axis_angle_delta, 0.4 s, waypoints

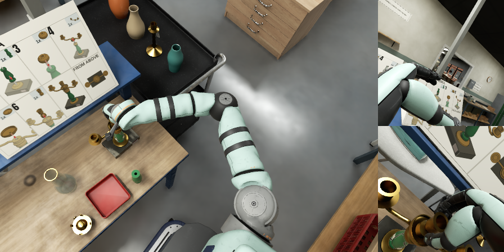R 574 -235 1082, 0 1 -100, 98 -20 -1, 32, tips 13 17 104, 20 62 106, 5 62 106. L 432 228 1434, -3 -100 -6, -96 4 -27, 81, tips 13 10 103, 18 -89 104, 3 -89 105. Base. Camera 188 -22 1952, 17 -39 -91, -80 -59 11

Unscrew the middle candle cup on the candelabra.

right position: 0.0 0.1 0.0; rotation: -0.01 0.01 -1.00 48.0; gripper: 3.3; thumb: 0.0 -0.1 0.0; index: 0.0 0.0 0.0; middle: 0.0 0.0 0.0
left position: 0.0 0.0 0.0
base: 0.0 0.0 0.0
